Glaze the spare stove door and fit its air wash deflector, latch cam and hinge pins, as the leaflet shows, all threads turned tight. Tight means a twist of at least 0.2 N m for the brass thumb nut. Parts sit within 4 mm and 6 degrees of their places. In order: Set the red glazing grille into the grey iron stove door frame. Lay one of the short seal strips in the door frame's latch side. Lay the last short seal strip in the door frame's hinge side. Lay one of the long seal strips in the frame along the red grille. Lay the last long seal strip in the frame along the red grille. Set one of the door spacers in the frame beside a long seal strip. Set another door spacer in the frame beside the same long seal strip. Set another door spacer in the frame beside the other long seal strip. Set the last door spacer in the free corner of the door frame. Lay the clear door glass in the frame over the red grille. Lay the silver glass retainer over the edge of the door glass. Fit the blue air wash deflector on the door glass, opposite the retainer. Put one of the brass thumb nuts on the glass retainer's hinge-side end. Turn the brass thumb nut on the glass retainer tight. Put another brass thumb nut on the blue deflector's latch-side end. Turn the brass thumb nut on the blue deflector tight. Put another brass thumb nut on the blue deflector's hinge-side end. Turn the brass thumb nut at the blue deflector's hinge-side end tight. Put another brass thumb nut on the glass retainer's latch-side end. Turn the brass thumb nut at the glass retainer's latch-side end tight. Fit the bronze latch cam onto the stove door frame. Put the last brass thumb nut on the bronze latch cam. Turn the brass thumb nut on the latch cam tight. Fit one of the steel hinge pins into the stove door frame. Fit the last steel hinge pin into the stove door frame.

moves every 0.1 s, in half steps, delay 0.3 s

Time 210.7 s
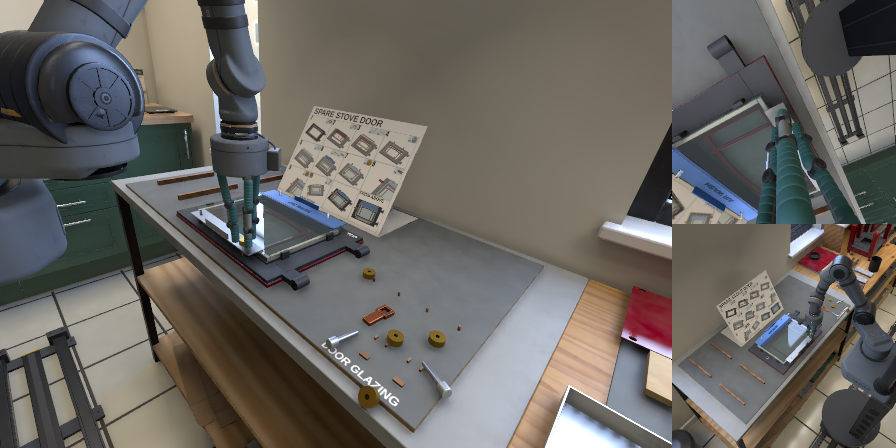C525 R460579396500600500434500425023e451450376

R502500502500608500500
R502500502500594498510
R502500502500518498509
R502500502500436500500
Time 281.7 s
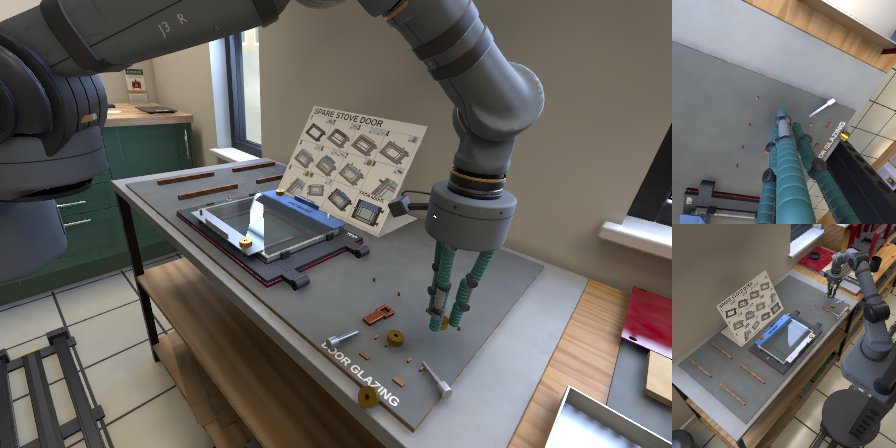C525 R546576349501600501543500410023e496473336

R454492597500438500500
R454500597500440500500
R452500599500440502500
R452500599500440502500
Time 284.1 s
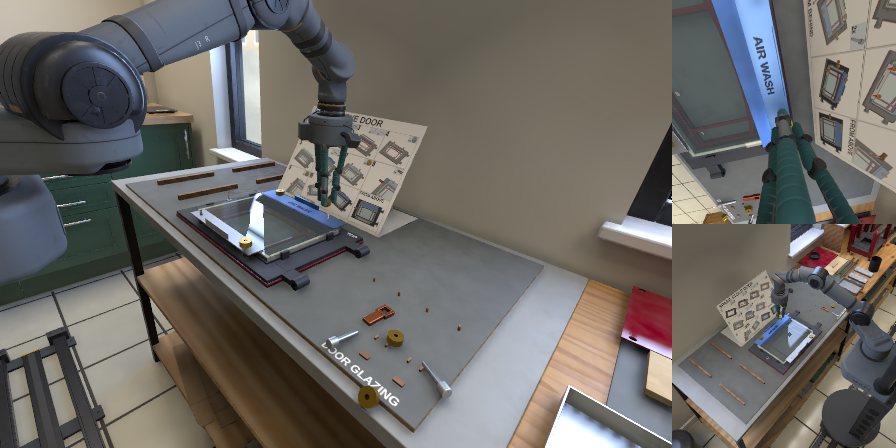C525 R499572442500600501521499598023e469477395

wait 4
R502500498
R504502496
R505504493e505508491
R505506493
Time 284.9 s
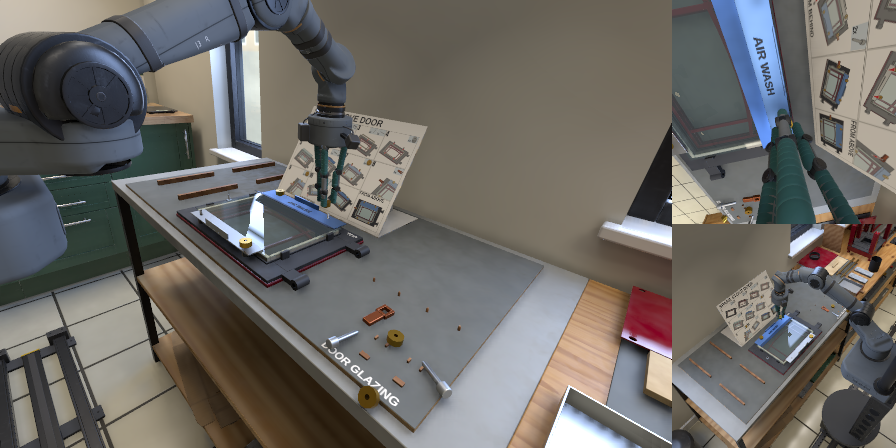C525 R499573442500600501522499598023e469477395

R505506493
R505506493498500500500
R503506494
R504506496
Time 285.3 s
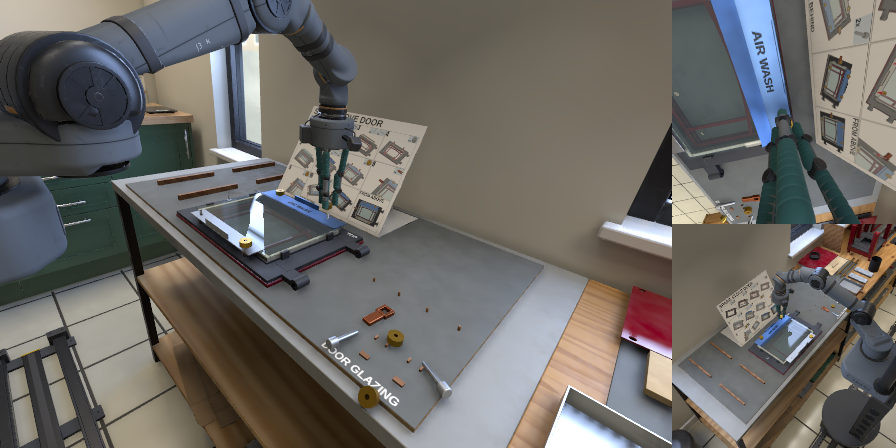C525 R500574440500600501522499598023e470478394

R504508496
R502508498
R500510500
R500510500
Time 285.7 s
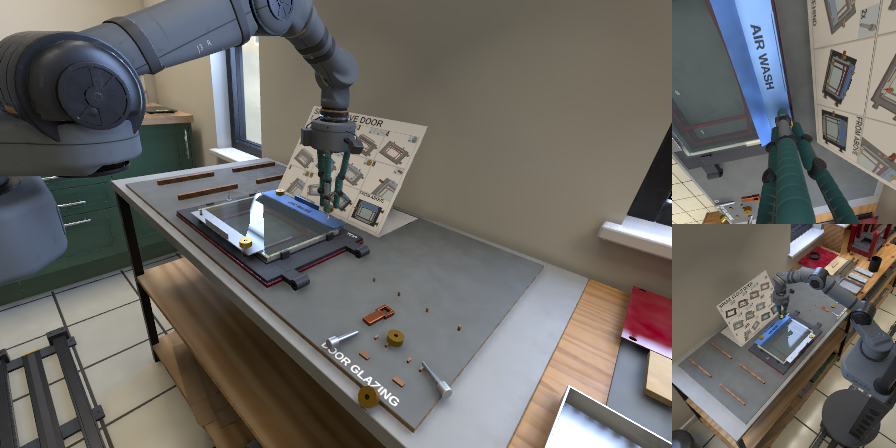C525 R501575439500600500522500598023e471479394

R500510500500500498500
R500510500
R500510500
R502510500
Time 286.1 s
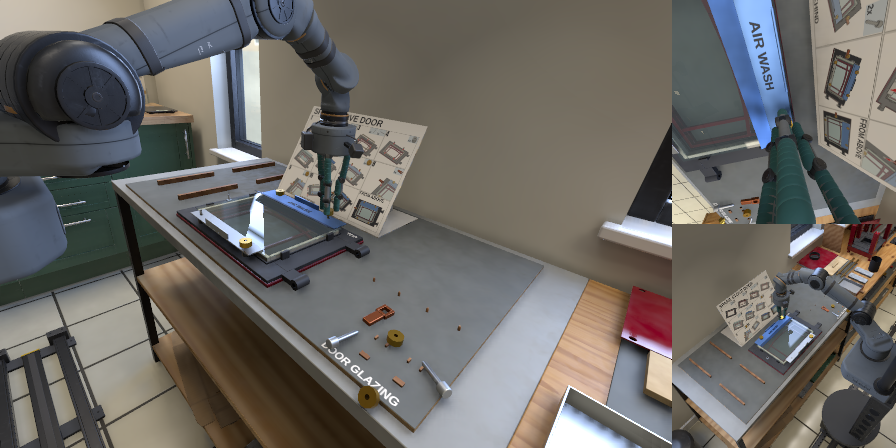C525 R501577439501600500522500598023e471480394

R502510500
R500500500
R502500500
hold
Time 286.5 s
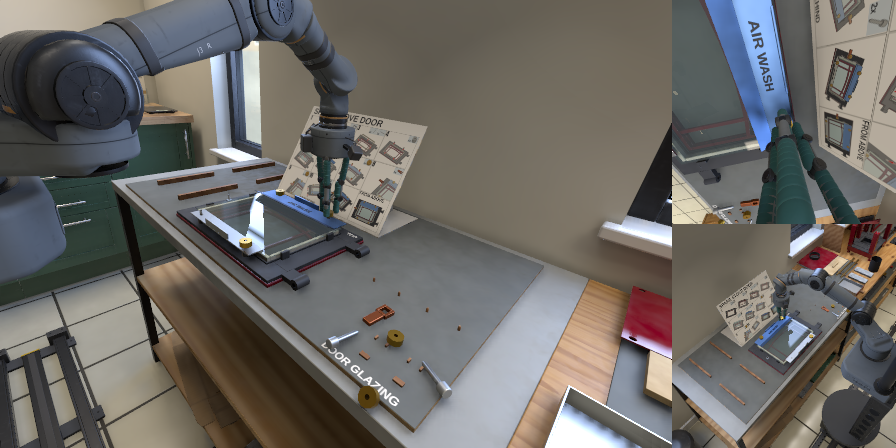C525 R501578439501600500522500598023e471480395

hold
hold
hold
R502500500500544500500
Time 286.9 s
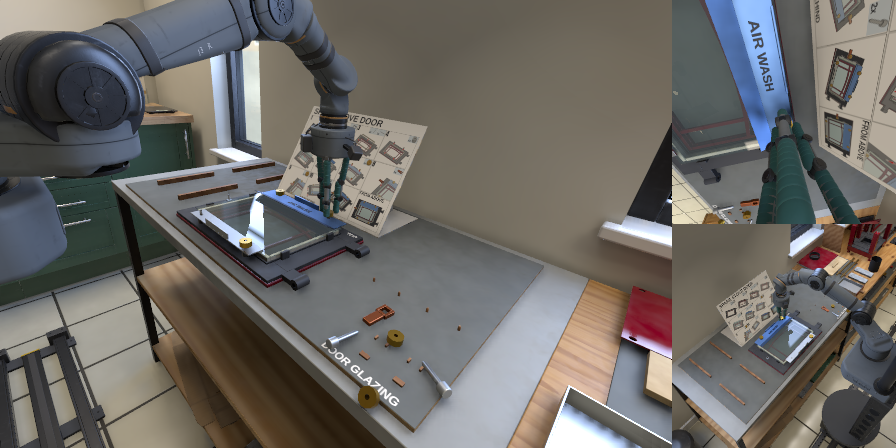C525 R501578439501600500522500598023e471480394

R502500500502588502500
R502500500502606502500
R500500500502606502500
R500502500500606500500
R500502500500608500500
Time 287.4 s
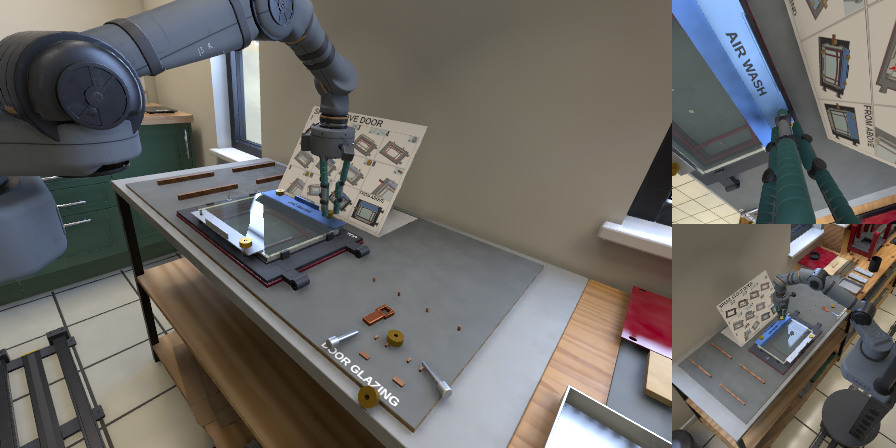C525 R501578439500600500559500580023e471480394

R500502500500608500500
R500502500500606500500e500504496
R500502500502606500500
R500502500502606500500
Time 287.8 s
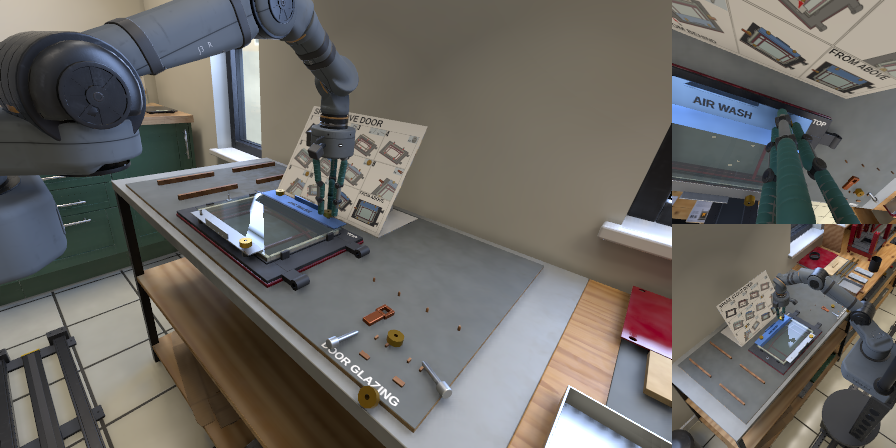C525 R501578439500600500599500514023e471479395

R500502500500608500500
R500502500500606500500
R500502500500606500500
R500500500500608500500
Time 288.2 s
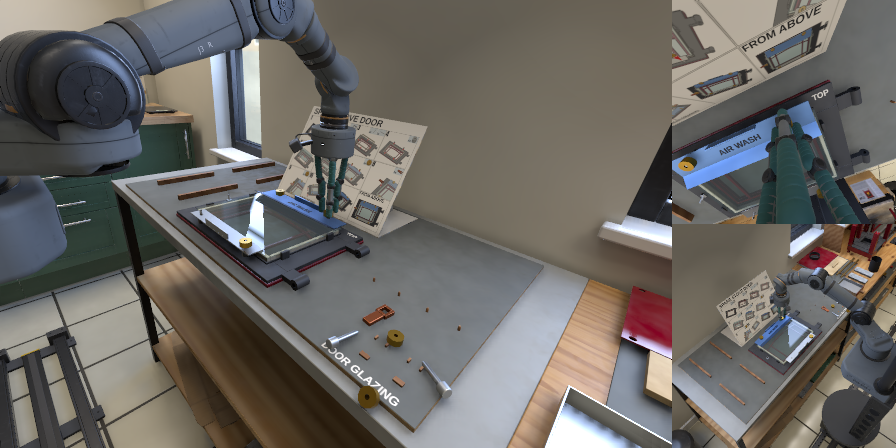C525 R501578439500600500580500439023e471480395

R500500500500606500500
R500502500500608500500
R500502502500606500500e500504498
R500502502500606500500
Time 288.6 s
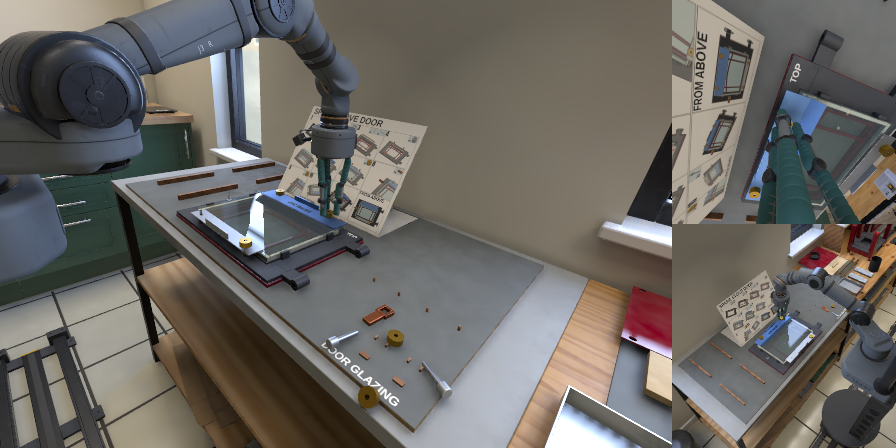C525 R501578439500600500512500401023e471479395

R500502502500606500500
R500500502500608500500
R500502502500608498500
R500502502500606498500
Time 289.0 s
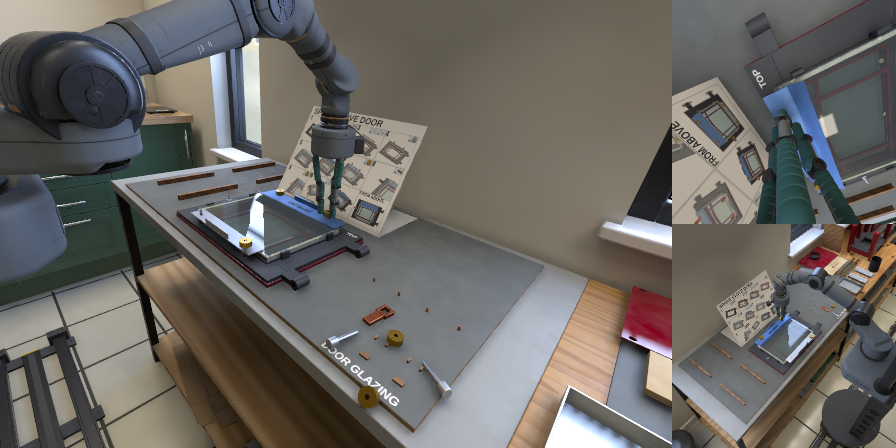C525 R501578439500600500438500422023e471479396

R500502502500606500500
R502502502500606500500e502504498
R502502502500608500500
R502502500500592500510
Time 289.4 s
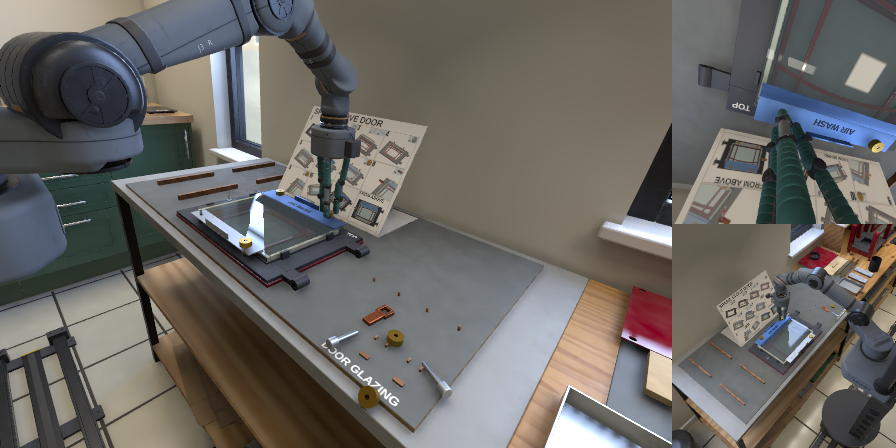C525 R501578439500600500401500490023e471478396

R502502500500518500509
R502502500500436500500
R500500500500396500500
R498500500500388500500
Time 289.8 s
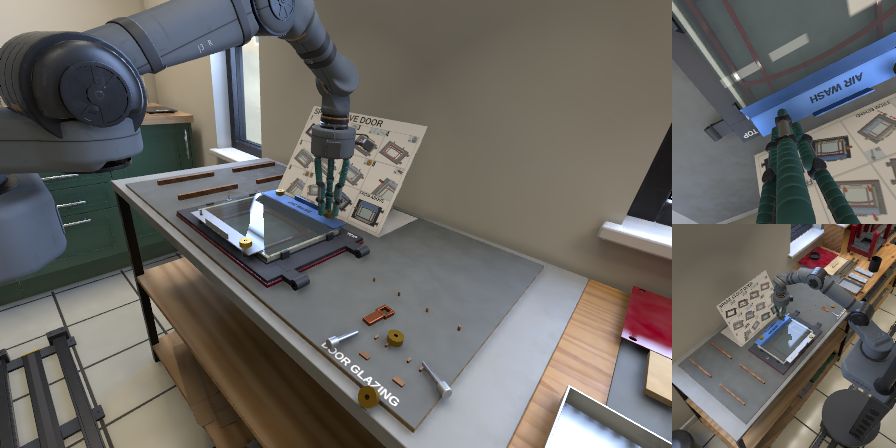C525 R501578439500600500415500553024e471478396

R498500500500388500500
R500500500500386500500
R502500500500388500500
R500500500500390500500
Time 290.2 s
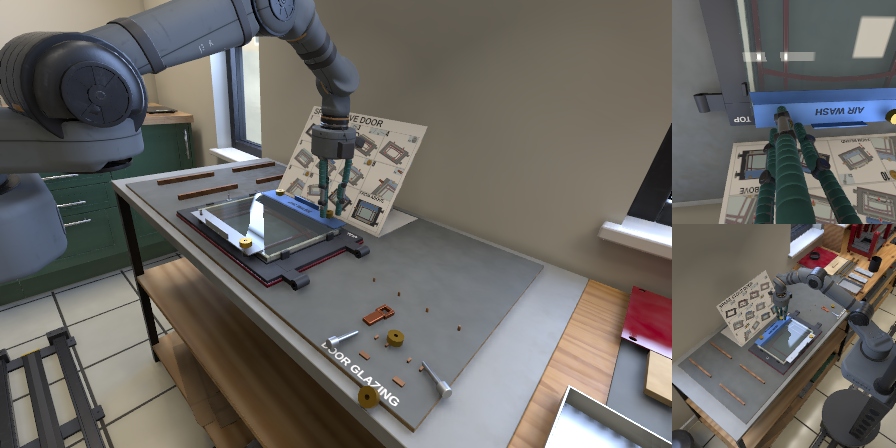C525 R501579439500600499401500483032e471479396

R500500500500388500500e501506494
R500500500500390500500
R500502498500388502500
R500502500500388502500
